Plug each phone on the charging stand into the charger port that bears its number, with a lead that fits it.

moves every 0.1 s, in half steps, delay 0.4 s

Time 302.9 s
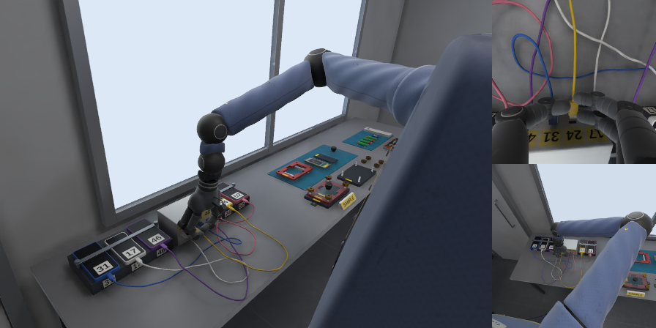C526 R469669455485599499432489427006t500483659i515508661m485515660e561543515

R492500504500500500500
R492500504
R492500504
hold
hold
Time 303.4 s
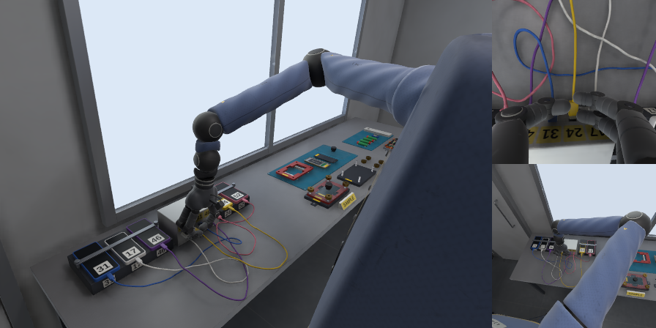C526 R467669457488599496434489426006t500483659i515508661m485515660e560544515

R501498496t500505498
R506496494498500499500
R506494494487498495500
R506492496478498490500m500496498
R503494497484500492500i500494497
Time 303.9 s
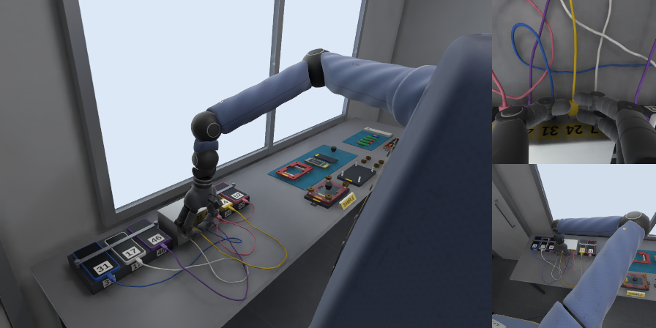C526 R466669458488599496433489426006t500483659i515508661m485515660e560544514

hold
hold
hold
hold
hold
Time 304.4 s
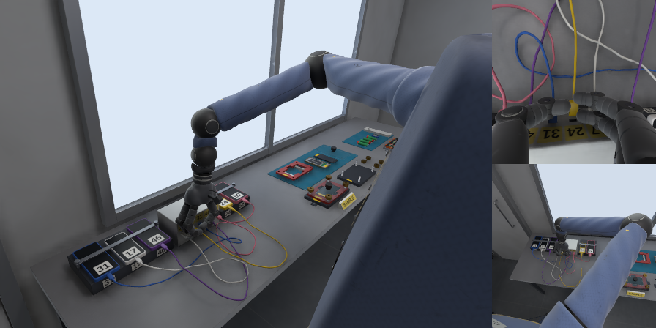C526 R468669457493599485433484427006t500483659i515508661m485515660e562545515

R497498501
R494498504
R492498504
R495498502
R497498501
hold
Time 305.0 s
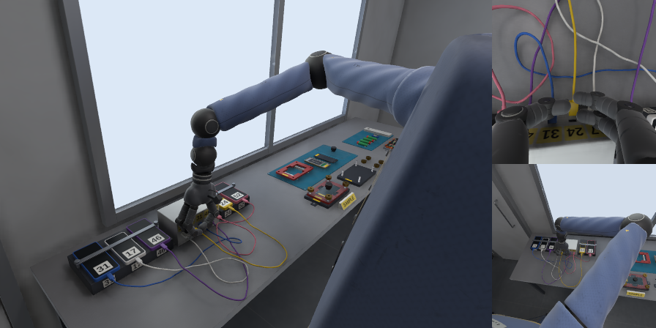C526 R467668457493599485433484427006t500483659i515508661m485515660e562545515

hold
R496498501t500507497i500493496m500495498
R495498502t500513493i500488493m500490495
R494496504t500519488i500483489m500485492
R492496506t500520487i500482489m500483491
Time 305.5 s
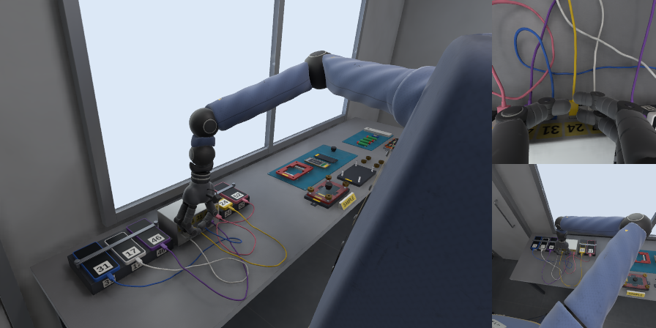C526 R466668458493599485433484427005t500483659i515508661m485515660e562545515

R489496507i500482488
R488496509t500521486
R488496509m500482490
Ri500482488
hold
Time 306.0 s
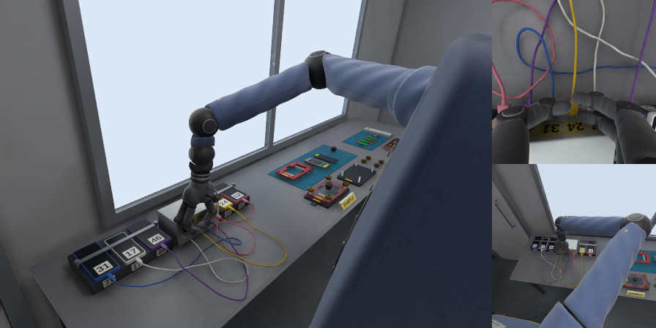C526 R466668458493599485434485426004t500484659i515506661m485515661e561545515

hold
R492496504t500519488i500485490m500484491e500498500
R496496501t500509493i500497494m500492494e501496503
R498496499t500498498i500510498m500501498
Rt500494499i500513498m500505499
R499496497502504501500t500493501i500513500m500506500
R499496496508502503500t500495501i500508501m500506500
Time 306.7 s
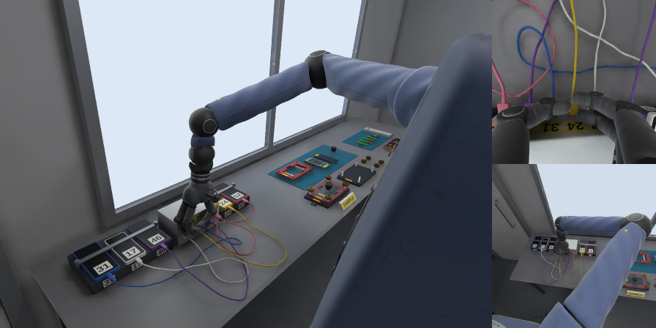C526 R466668458493599486435485426004t500484659i515506661m485515661e561544515

R503498492512502502500t500496501i500503500m500506500
R506500489516502503500m500504501
R508500488515502505500t500498501i500499500m500501501
R508500490515500505500m500499500
R508500490515500505500t500501500m500498500
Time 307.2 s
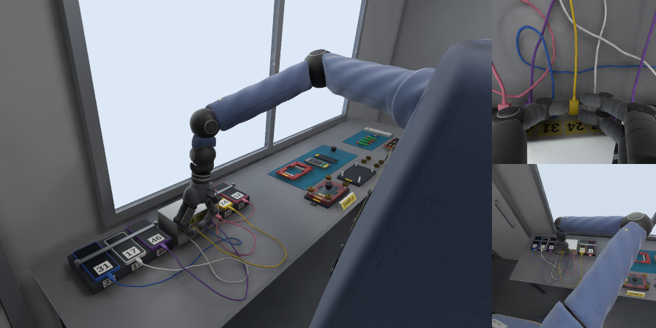C526 R466668458491599490434487426019t500479658i515521660m485520660e560543515

R506500489513500505500
R502498488510500501500
R501496485t500501500
R500496489
hold
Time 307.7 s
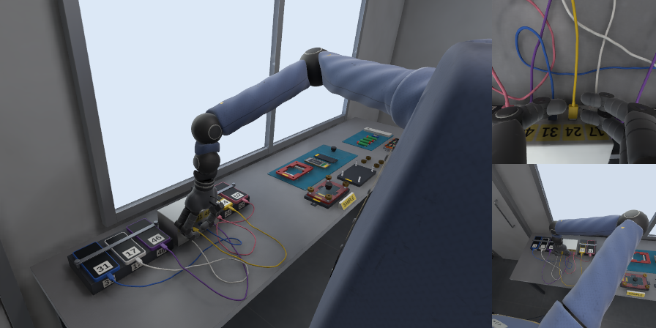C526 R468669456486599504434494425021t500477659i515520660m485521660e557543513

hold
R493496495
R487496493501502503500
R488498498
R490500505500500500500
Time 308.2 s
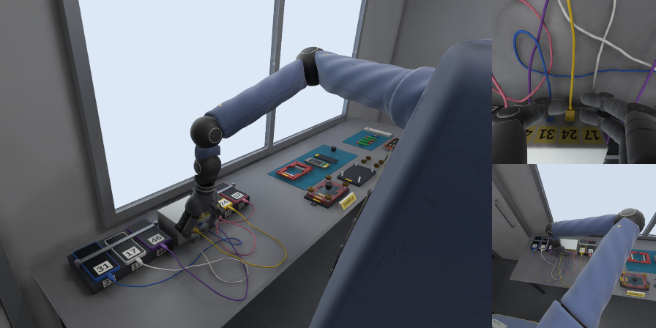C526 R468669455486599507434496425020t500478659i515520660m485520660e555542512

R486500510
R483498513
R483498513t500501500
R479496516e500496500
R479496516t500502500e497496501
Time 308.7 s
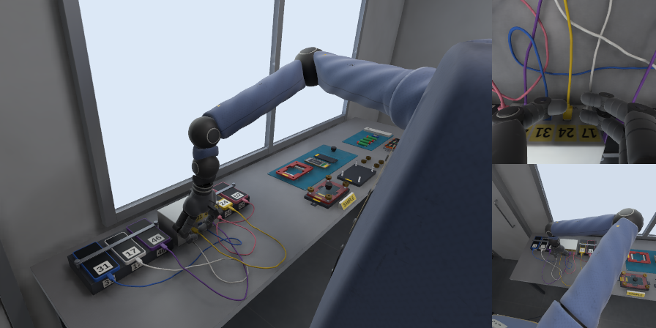C526 R466669455486599507434496425020t500478659i515520660m485520660e553543512

R480496514e500494500
R488496509e503498503
R497496503
R506494496
R514488490499498497500
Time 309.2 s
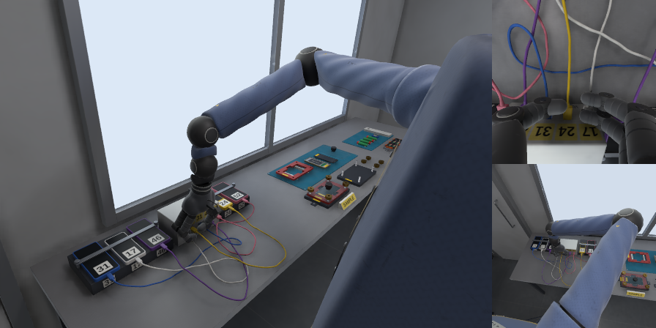C526 R465669455486599507433496426020t500478659i515520660m485520660e553542511

R520476486497498490500
R520464486496498488500
R515466488496500488500t500499500
R511474493495500490500
R506486496
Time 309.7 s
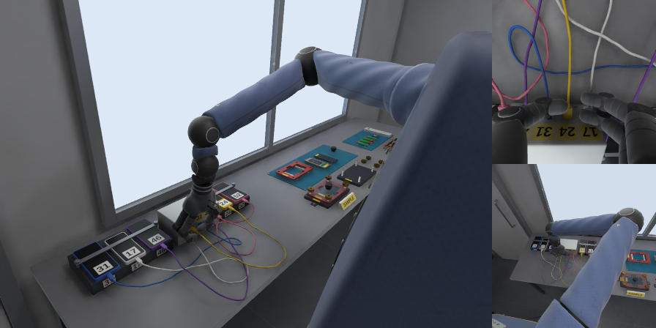C526 R467668455487599506433496426018t500479659i515520660m485520660e553541512

R501494498
R499498497501500498500
hold
R499494496t500496500i500504500m500504500
R501480498t500487501i500513500m500513500
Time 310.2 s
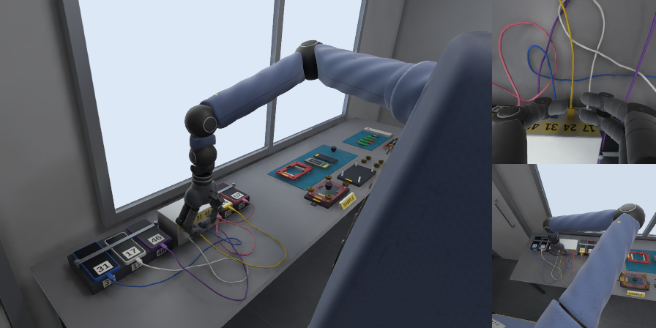C526 R470662453495600503434499425019t500478659i515520660m485520660e553537512

R501464498t500484505i500520510m500520510e504476499
R499444497501500503500t500483513i500517514m500517514e507462498
R497428497503500503500t500486515e508436496
R496418499t500491510i500507507m500507507e505416491
R497418497502500501500i500504504m500504504e506426489
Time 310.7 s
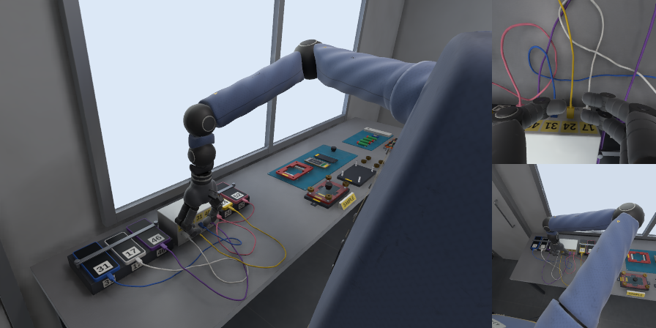C526 R470659453496600503433499425034t500471659i515527660m485528661e553534511

R497418497502500501500e508430488
R497418497502498501500i500501501e509416482
R497422497502498501500e510422482
R497428497502500501500e514448490
R497444497502500501500e512470496
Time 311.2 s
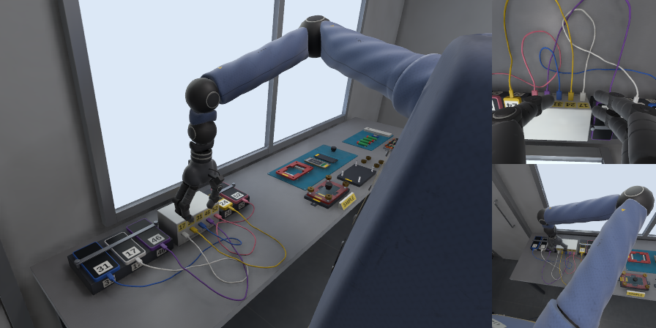C526 R469639453493600505433499425069t500453675i515545676m485545676e555514509

R499464497e508482496
R499482497e504494499
hold
hold
hold
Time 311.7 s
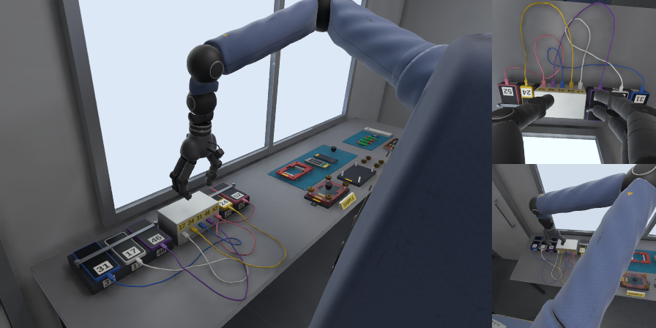C526 R469621453492599507434500425070t500453675i515545677m485545677e557499506

hold
hold
hold
hold
hold
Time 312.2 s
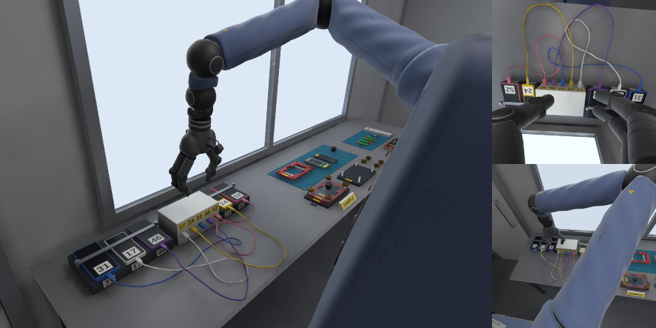C526 R469620453492599507434500425069t500453675i515545677m485545677e557499505

hold
hold
hold
hold
hold
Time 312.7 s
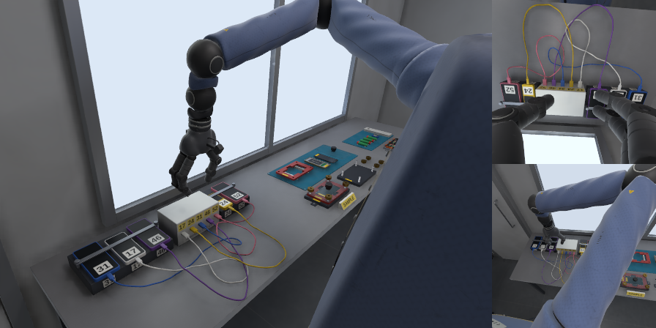C526 R469620453492599507434500425069t500453675i515545677m485545677e557499505

done
